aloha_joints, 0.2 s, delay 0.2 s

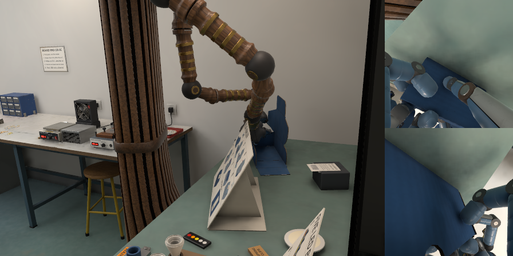R joints 11 53 -129 81 7 -12 32, 439 245 39, 6 71 -70, -26 69 67, 18, tips 0 -4 181, 35 0 132, 0 34 132, -34 0 133. L joints 70 -3 -40 87 29 -102 -128, 467 277 36, 0 -58 -82, 18 80 -57, 18, tips 0 0 179, 34 0 132, -1 -38 130, -101 1 179. Torso joints 615. Base. Camera 308 -1533 629, -11 96 -27, 99 10 -5
[1.216, -0.044, -0.707, 1.519, 0.512, -1.784, -2.228, 0.09, 0.000, 0.000, 0.179, 0.034, 0.000, 0.132, -0.001, -0.038, 0.130, -0.101, 0.001, 0.179, 0.188, 0.931, -2.250, 1.407, 0.126, -0.211, 0.562, 0.09, 0.000, -0.004, 0.181, 0.035, 0.000, 0.132, 0.000, 0.034, 0.132, -0.034, 0.000, 0.133, 0.615, 0.000, 0.000, 0.000]

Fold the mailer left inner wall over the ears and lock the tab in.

[1.211, -0.070, -0.705, 1.521, 0.469, -1.745, -2.221, 0.08, 0.000, 0.000, 0.178, 0.034, 0.000, 0.133, 0.000, -0.035, 0.133, -0.096, -0.002, 0.180, 0.217, 0.902, -2.234, 1.430, 0.073, -0.251, 0.533, 0.01, 0.000, 0.007, 0.174, 0.031, 0.001, 0.131, 0.000, 0.034, 0.132, -0.034, 0.000, 0.133, 0.614, 0.000, 0.000, 0.000]
